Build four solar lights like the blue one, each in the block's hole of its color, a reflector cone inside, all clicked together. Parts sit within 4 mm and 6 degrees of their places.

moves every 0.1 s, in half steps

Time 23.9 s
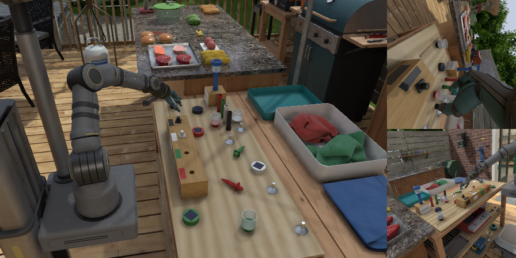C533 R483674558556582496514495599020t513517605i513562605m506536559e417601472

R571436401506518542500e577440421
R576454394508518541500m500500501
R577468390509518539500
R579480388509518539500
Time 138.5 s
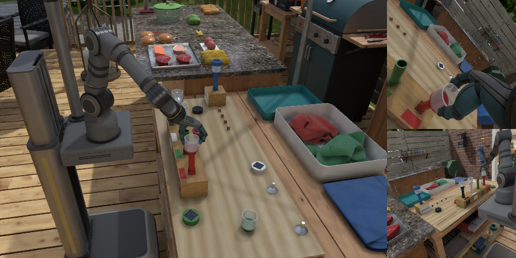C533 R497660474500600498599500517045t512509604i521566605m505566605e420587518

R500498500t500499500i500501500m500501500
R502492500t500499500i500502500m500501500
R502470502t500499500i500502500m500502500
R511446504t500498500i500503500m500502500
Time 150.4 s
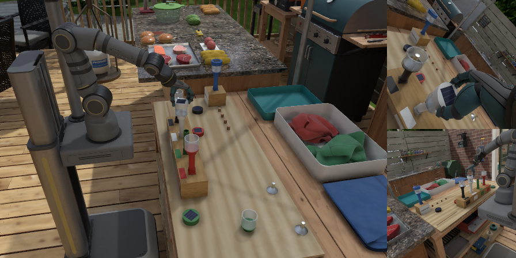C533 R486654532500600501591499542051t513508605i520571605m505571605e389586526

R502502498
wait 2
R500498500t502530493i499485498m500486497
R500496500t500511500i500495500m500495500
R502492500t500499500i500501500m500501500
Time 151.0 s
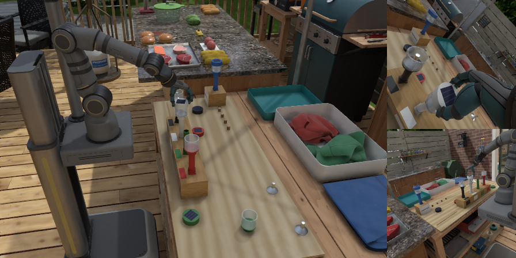C533 R486654532500600501591499542052t513507605i521571605m505571605e389586526

R502484500t500499500i499501500m500501500
R502460500t500499500i499502500m500502500
R500440500t500499500i500502500m500502500
R502448498t500494499i500506500m500505500
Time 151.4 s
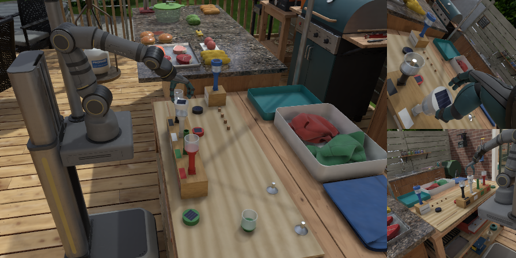C533 R486646532501600500591499542057t512505605i520574605m505574605e387586526

Rt500490499i500510500m500510500
R502494498t500492500i500508500m500508500
Rt500496500i500503500m500504500
Rt500500501i500499500m500499500
Rt500502500
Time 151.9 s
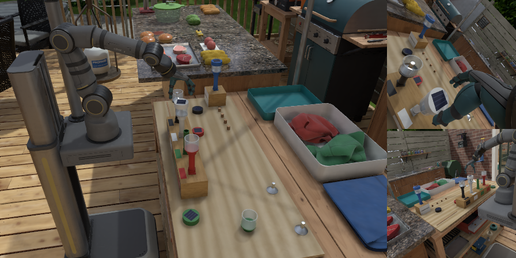C533 R486644532500600500591500542072t512497605i520581606m505581605e387586526

Rm500499500 B500495500
B500486500
B500475500
B500465500
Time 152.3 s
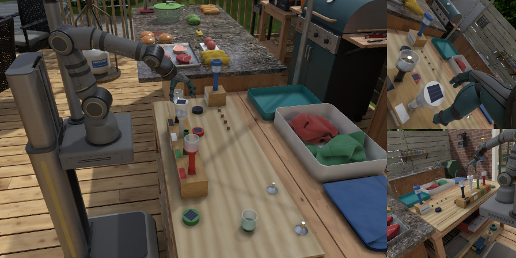C533 R487644525500600500591500542070t512498604i520581606m505581605e388586521

B500456500
B499449500
B499442499
B500437499
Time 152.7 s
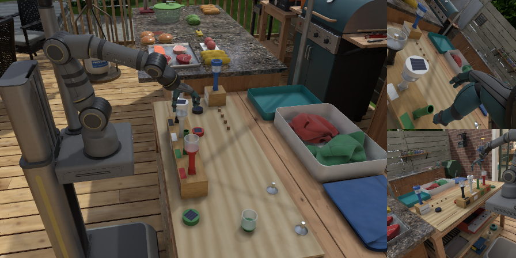C533 R491644506500600500591500542070t512498604i520581606m505581605e391586500

B500433500
B500430500
B499429500
B500431499
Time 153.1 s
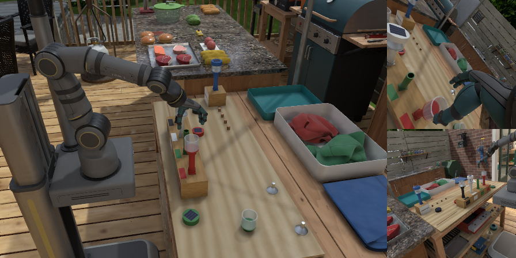C533 R496644477500600500591500542070t512498604i520581606m505581605e397586471

B500434500
B500437500
B499443500
B499450499
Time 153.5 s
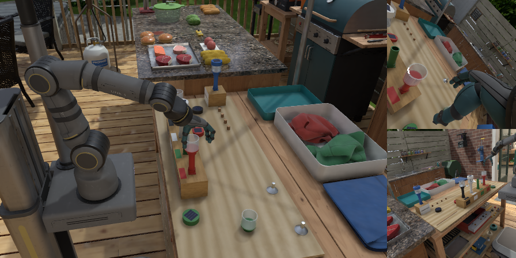C533 R501644448500600501591499542070t512498604i520581606m505581605e401586445

B500458500
B500466500
B500476500
B500487500
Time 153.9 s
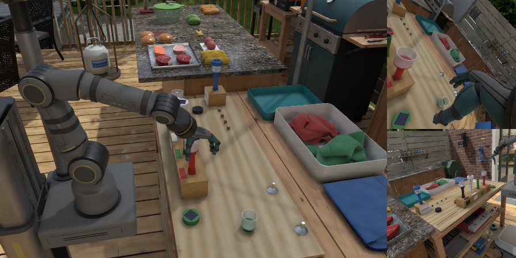C533 R504644435500600501591499542070t512498604i520581606m505581605e404586430

hold
hold
hold
R502500500
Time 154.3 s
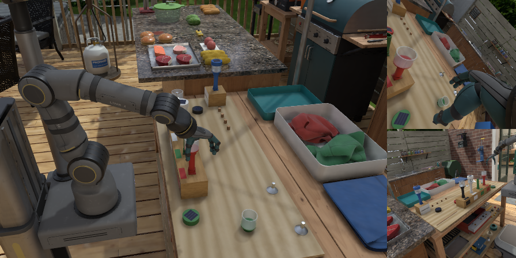C533 R504644435500600500591500542070t512498604i520581605m505581605e404586429

hold
hold
R523502494t500502500m500499500
R546506487t500509501i499497500m500496500
R576522480t500501500i500498500m500498500
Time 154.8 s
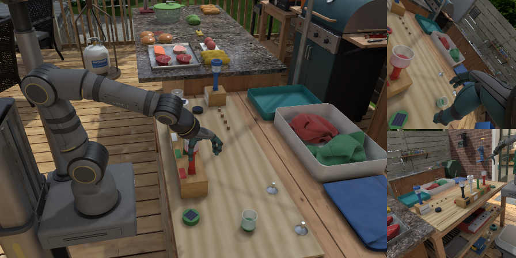C533 R507645434500600500591500542067t513500604i520580606m505580605e408585429

R593540477
R601558475m500501500
R601570475
R597580476
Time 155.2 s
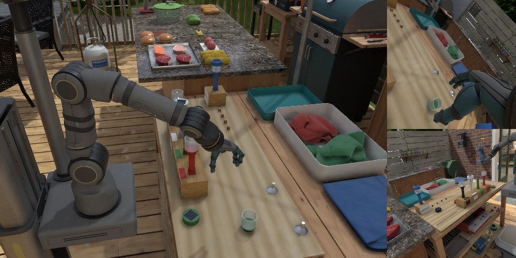C533 R524653430500600501591500542066t512500604i520579606m505579605e428584430

R591588475
R582596479
R572602481
R556610485
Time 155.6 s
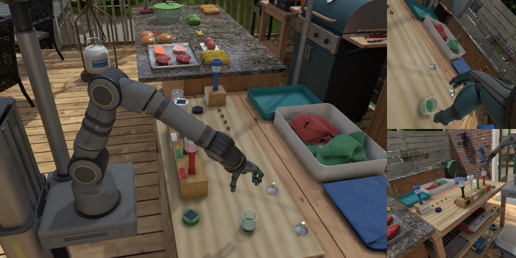C533 R539670427499600500591500542067t512500604i520579606m505579605e448589430

R543612488
R525600493
R511580496
R502548500
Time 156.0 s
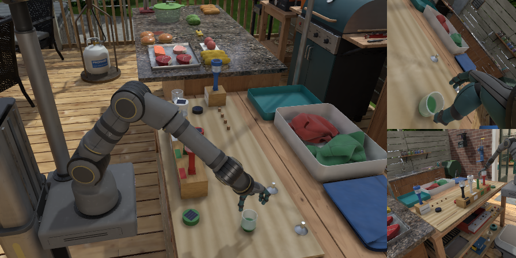C533 R544687425500600501591500542067t512500604i520579606m505579605e460596427

R500522500
hold
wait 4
R498500500
hold
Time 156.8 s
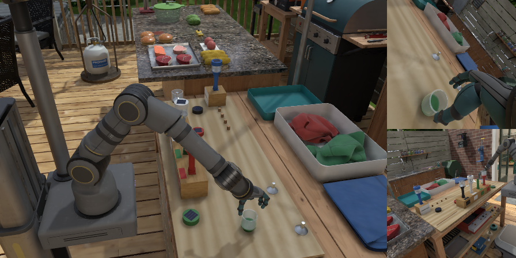C533 R544691425500600500591500542067t512500604i520579606m505579605e461597426

hold
R500498500
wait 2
R502530500498498500500t500504500i500498500m500497500
R502558500t500506500i500496500m500495500
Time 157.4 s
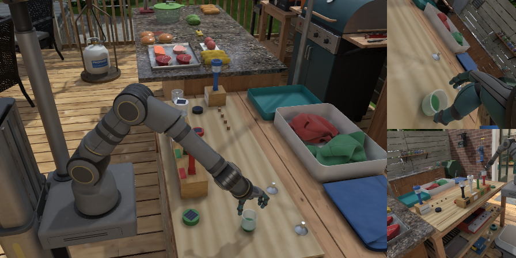C533 R544692425500600500591500542066t512500604i520579606m505579605e461598426

R502564500i500496500m500495500
R500546498t500506500i500496500m500495500
R500522500t500505500i500496500m500495500
Rt500505500i500496500m500495500
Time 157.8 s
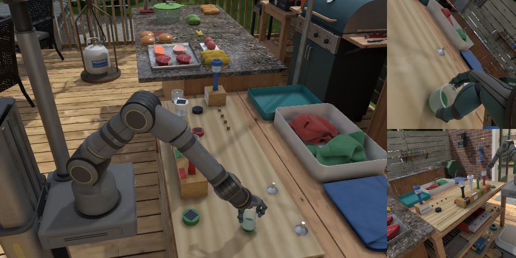C533 R544701425500600500590500543054t513507604i520574605m505572605e465601423

R500502500t500505500i500496500m500495500
Rt500505500i500495500m500495500
Rt500499500m501500500
Rt500501500i499500500
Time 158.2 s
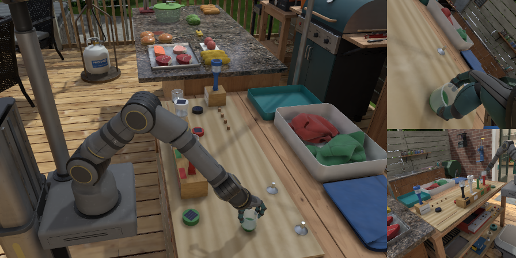C533 R544701425500600500590500543048t513509604i520570606m505569605e465601423

Rt501515499i499494500m500494499
Rt502530494i499488499m499486497
Rt503539488i499481497m499481495
R502496500t503537488
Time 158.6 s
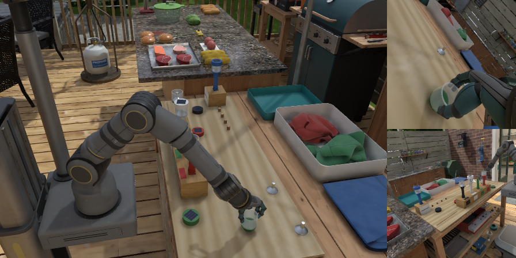C533 R544701425500600500590500543045t513512604i520569606m505569605e465601423

R502474500t503537487i498479496m500479494
R500444502
R497410505
R494388509
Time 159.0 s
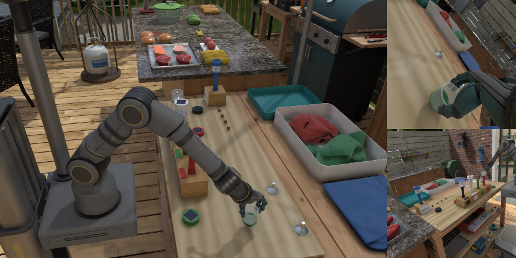C533 R544693425500600500590500543044t512512604i520569606m506569605e462598426

R489376516
R482372526
R476374535
R470378544
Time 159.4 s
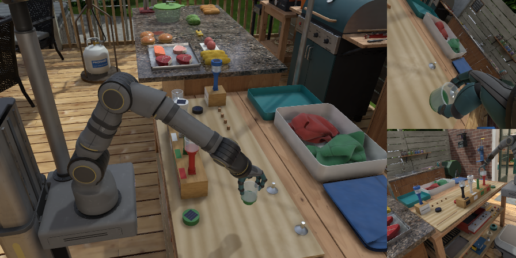C533 R541671430500600500590500543044t512512604i520569606m506569605e450590430

R464386556
R459392563
R452402572500500502500
R447410577
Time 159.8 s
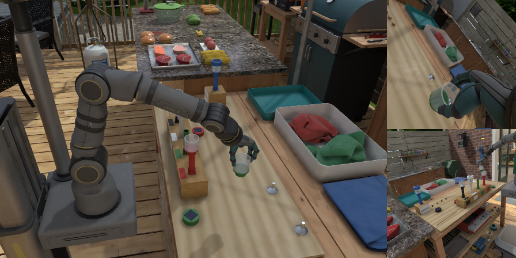C533 R534651440500600499590500543044t512512604i520569606m506569605e436585432

R443422586
R440430593
R435440598
R433450600
